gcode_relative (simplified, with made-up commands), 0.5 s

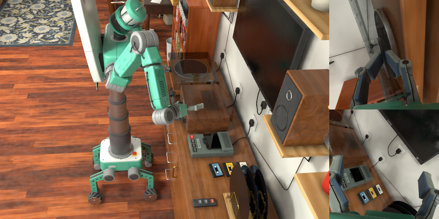R 385 -513 551, 70 67 -26, 71 -60 37, 116. L 397 443 104, 97 -1 -23, -23 0 -97, 7. Base. Camera 105 -1688 1555, 10 75 -66, 99 -10 4

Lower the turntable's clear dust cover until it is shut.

T1 G91 G1 X0.0 Y0.9 Z0.4
T2 G91 G1 X-0.2 Y0.3 Z-1.0 A0.0 B0.0 C0.0 S42.3
